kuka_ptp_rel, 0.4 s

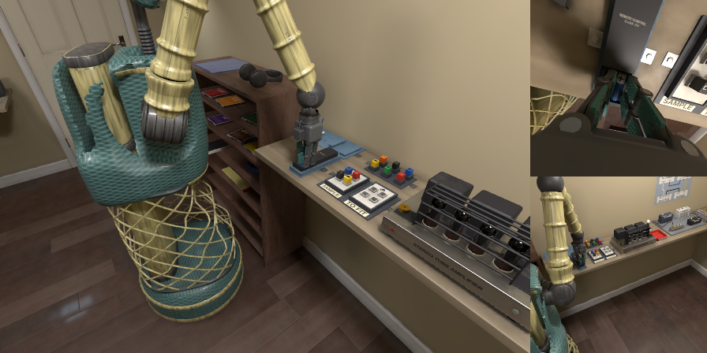R joints 161 1 -12 134 6 -27 -37, 513 -314 43, 0 0 -100, 33 -94 0, 19. Torso joints 524. Base. Camera 176 -1065 548, 20 79 -58, 97 -26 -2

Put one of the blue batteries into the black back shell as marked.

PTP_REL {A1 1.89, A2 -0.77, A3 0.19, A4 -0.57, A5 0.01, A6 -2.57, A7 0.44}
